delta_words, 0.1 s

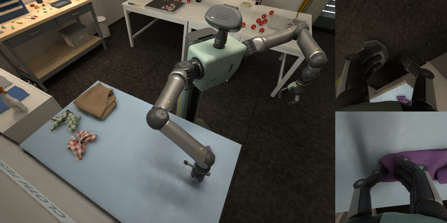R 183 1003 276, 4 100 9, 43 -10 90, 16, tips 0 -19 145, 23 14 147, 0 15 146, -23 14 147. L 830 829 731, 0 100 0, 27 0 -96, 43, tips 0 31 145, 23 -30 146, 0 -30 147, -23 -30 147. Base. Camera 1824, 0 80 60, 100 0 0

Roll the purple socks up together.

R right 1 down 2 away 2 close 6t500504500i500495500m500497501r500495500 L right 0 open 1t500500500i500500500m500500499r500500499 B500500500
